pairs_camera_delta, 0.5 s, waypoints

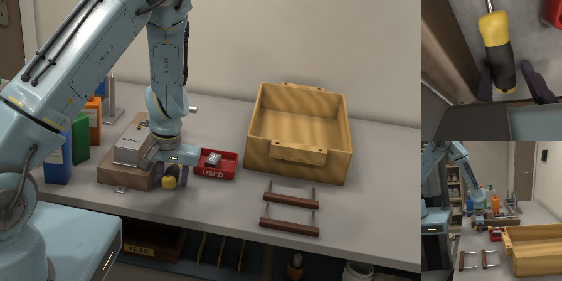R -109 84 1100, -9 87 49, 98 16 -10, 43. Camera 632, 9 -87 -49

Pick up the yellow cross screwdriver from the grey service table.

position x=+0 y=-1 z=+0 grip=-43
